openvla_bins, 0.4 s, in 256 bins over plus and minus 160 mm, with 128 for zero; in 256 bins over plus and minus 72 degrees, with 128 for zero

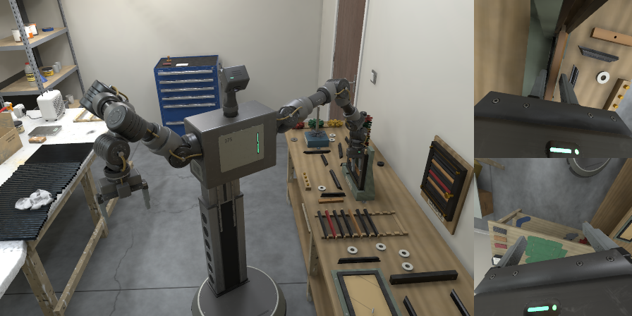R -322 157 1059, 5 87 49, 86 -29 42, 110. L 674 62 2033, 5 95 30, -100 4 2, 26. Base. Camera 2001, -5 -87 -49

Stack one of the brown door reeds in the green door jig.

128 128 128 128 128 128 255 125 106 116 128 128 127 61 128 128 128
